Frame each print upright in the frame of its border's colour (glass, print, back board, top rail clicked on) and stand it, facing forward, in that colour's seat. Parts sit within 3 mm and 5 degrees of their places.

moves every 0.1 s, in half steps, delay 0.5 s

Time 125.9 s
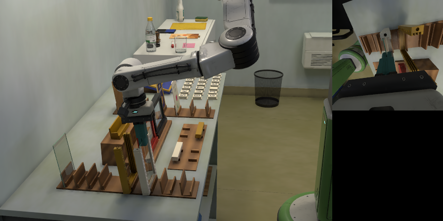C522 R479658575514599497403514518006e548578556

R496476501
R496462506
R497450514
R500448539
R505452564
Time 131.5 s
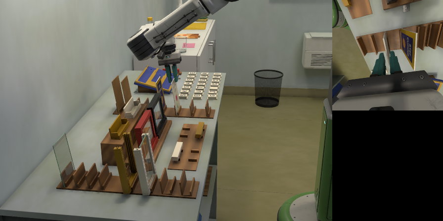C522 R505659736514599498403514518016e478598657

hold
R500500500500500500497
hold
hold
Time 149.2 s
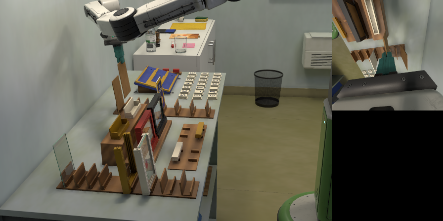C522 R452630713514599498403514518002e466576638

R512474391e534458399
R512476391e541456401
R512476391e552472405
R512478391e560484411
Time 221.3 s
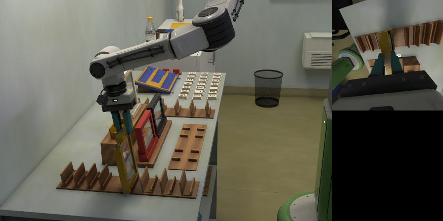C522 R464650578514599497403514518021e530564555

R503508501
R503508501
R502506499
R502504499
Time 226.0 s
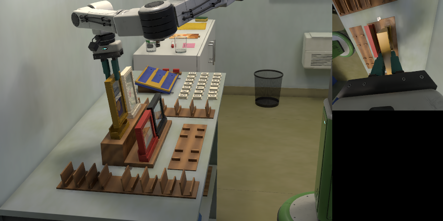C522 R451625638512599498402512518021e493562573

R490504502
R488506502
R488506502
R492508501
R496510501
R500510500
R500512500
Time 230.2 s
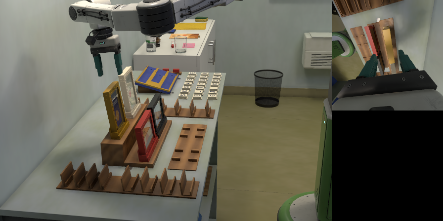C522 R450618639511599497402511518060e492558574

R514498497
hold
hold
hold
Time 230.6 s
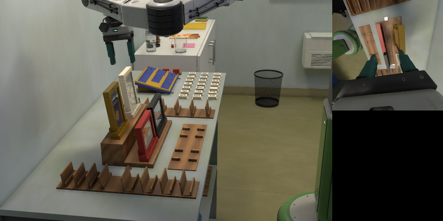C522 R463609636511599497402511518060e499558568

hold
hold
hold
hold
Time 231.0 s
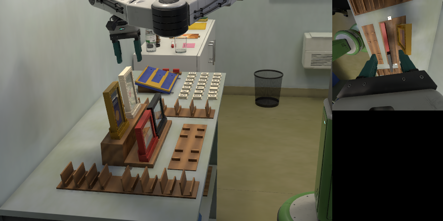C522 R467608635511599497402511518060e502558566

hold
hold
hold
hold
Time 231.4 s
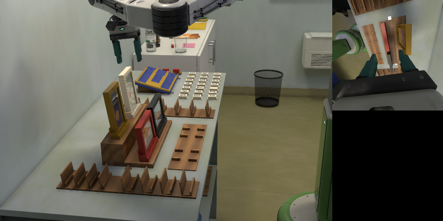C522 R467608635511599497402512518060e502558566

hold
hold
hold
hold
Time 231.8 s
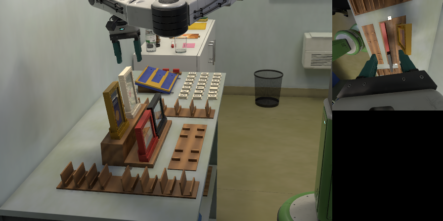C522 R467608636511599497402512518060e502558566

done
